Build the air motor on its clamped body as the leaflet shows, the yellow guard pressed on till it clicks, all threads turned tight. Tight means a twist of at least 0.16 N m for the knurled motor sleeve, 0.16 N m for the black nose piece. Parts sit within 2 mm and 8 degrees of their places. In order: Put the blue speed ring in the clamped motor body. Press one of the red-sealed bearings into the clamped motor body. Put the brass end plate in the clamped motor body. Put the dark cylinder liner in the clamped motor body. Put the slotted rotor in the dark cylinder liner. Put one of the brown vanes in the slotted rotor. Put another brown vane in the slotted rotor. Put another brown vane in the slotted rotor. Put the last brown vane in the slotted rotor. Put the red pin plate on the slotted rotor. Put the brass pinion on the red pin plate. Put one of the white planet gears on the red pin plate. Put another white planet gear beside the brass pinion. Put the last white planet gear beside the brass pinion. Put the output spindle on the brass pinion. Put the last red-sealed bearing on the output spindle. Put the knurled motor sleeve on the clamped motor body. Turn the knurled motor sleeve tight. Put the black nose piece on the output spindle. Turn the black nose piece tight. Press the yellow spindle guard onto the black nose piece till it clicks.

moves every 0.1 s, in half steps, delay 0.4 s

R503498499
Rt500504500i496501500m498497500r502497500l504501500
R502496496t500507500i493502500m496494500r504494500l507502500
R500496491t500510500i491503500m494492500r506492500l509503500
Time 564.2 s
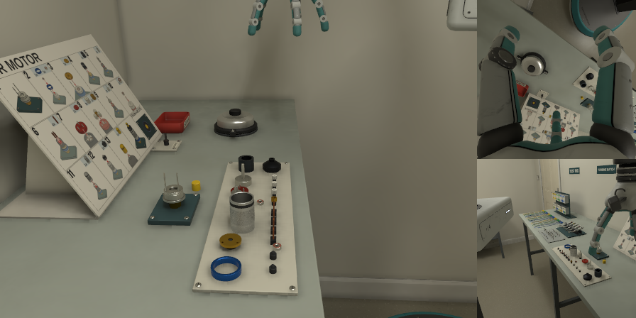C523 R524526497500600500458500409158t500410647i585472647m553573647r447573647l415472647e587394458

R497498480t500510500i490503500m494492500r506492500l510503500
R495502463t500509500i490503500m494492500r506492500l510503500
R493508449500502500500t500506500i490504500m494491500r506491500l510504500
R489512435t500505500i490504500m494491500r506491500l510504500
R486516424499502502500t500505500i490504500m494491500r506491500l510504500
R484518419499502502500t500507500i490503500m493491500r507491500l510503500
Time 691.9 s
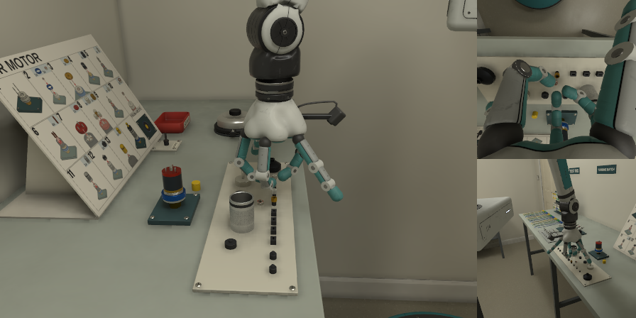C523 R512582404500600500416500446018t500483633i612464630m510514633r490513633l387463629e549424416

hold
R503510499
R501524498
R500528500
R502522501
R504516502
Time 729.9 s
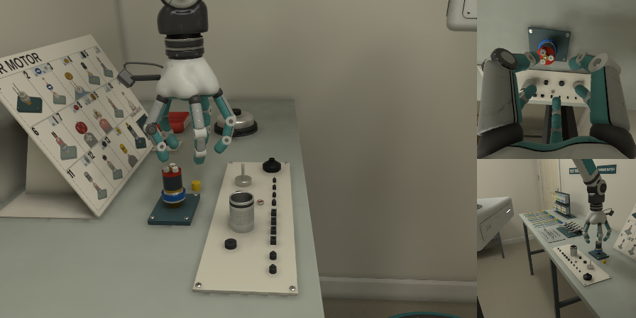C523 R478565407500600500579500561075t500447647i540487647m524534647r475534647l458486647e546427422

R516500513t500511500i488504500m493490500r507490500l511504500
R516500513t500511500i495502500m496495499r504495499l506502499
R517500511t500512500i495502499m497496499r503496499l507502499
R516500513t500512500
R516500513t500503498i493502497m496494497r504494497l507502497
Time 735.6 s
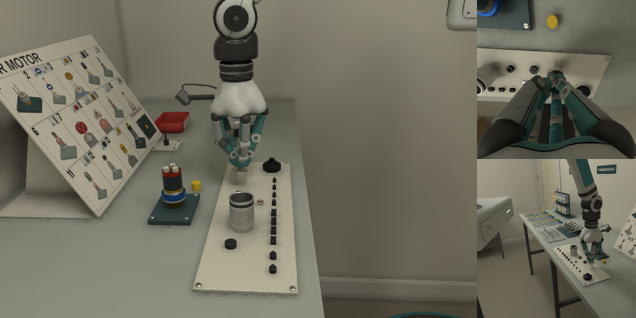C523 R496577423500600500581500558000t500492648i507498651m504507651r495507651l491497651e545426430

R432460445
R445474455
R459488467499498502500
R478504481i482506490m489482489r512484489l519507489
R490514493t500513493
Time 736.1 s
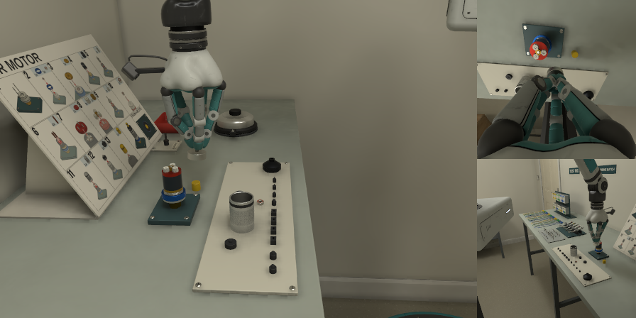C523 R477562409501600500579499561000t500492648i507498651m503507650r495507651l491497650e547425424

R498512499r513483488l519508488
Ri481507490l520508488
Rt499514492i481507489m488482489
R504498500
Rt499514492i481507489m488481488r514482487l521508487
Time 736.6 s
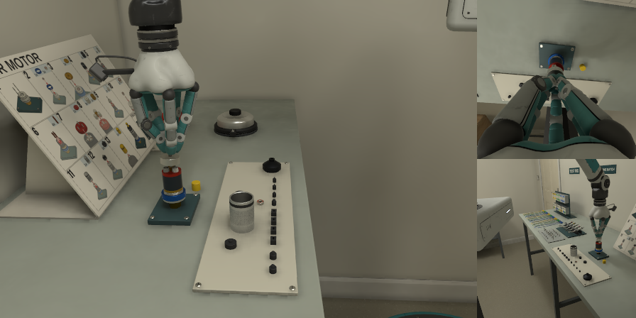C523 R469562402500600500579500562000t500492648i507497651m503506650r494507651l491497651e544431420

Rt499514492m489481488
R501500503503500495500t499514492i482506490
R496504503509500484500t499514492
R495504502509500482500
hold
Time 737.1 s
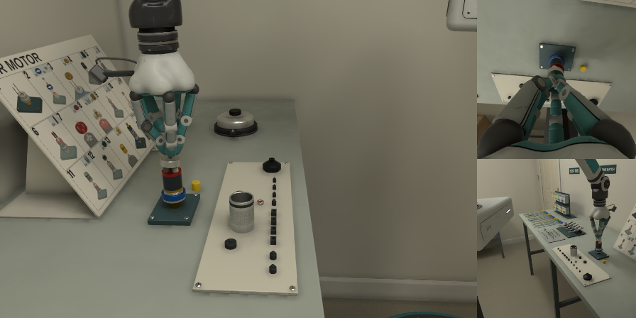C523 R469562402500600500579500562000t500492648i506498650m503507650r494507651l491497651e543432420

hold
Rt499514492i482505490m489480488l521509486
Rt499514492
Rt498514492
R503502499499500497500t498513492r515481486l522509486
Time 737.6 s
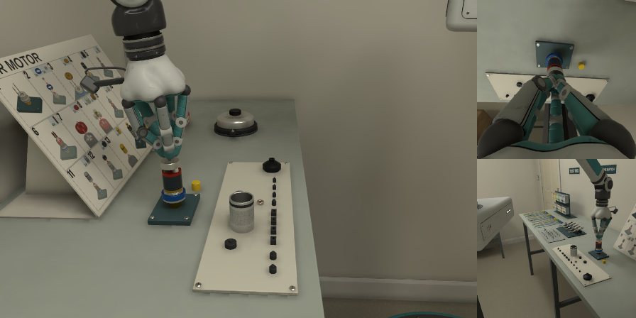C523 R468564403510599505578489562000t500492648i506498650m503507651r494507651l491497651e540438419

R503506499t498513492
R504508502t498513492m489479488
R504506502t498513493
Rt498513493
Rt498513492m490480488
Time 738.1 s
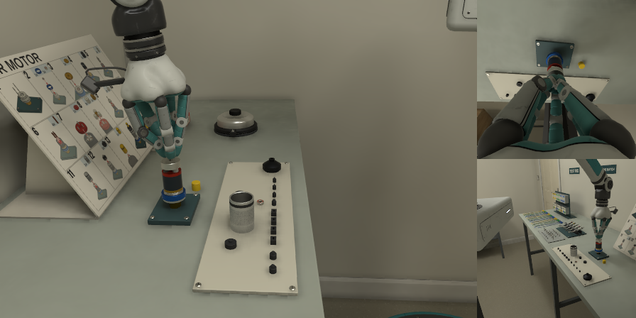C523 R468564402511599505578489562000t500492648i506498650m503507651r494507651l491497650e540438419

R502498501t498514492
Rt498514492
Rt499507497i491503496m495490495r508490494l512505494
Rt500500501i501500500m500500501r501500500l500501500
Rt500499500m501501500r500501499l499500498
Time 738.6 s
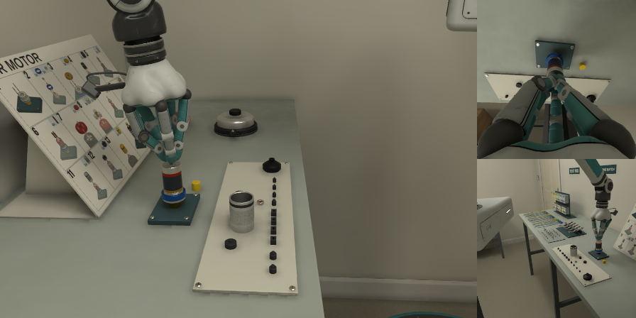C523 R468565402511599505578489562000t500492648i506498650m503506650r494507651l491497651e540439419

Ri501500499m501501499r499501497
Rt500499499i502499498m502502498r499501497l499500498
Rt500499499i503499498r500501498
Rt500497499i506499497m504504497r499504499l497499498
Rt500494499i508498498m507506498r497505499l495498497
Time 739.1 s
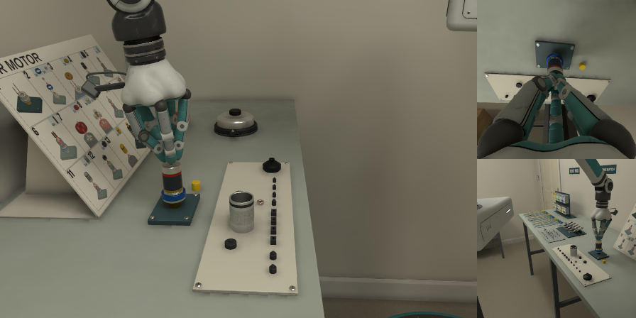C523 R468565403511599505578489562003t500490649i506498650m503508651r493508651l489496651e540439419

Rt500492498i510497498m508507498r496506498l493498497
Rt500495499i507498499m506505499l496498499
Rr498502499l498499500
Rm501501500r500501500
R504488502499500502500i500499500
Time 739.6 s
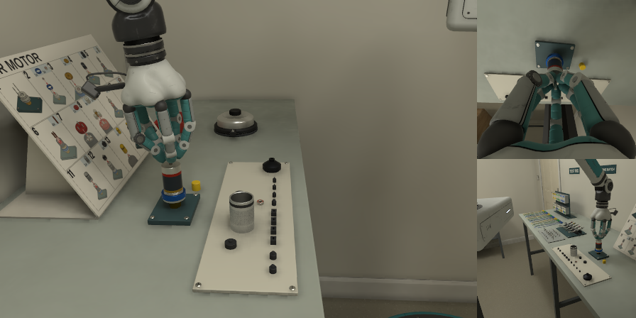C523 R468565402511599505578489562013t500485648i512497647m507511647r491512648l485495647e540440419

R504472502497500505500m499500500
R504462502496500512500
R505458503493500517500
R506468501494500515500
hold
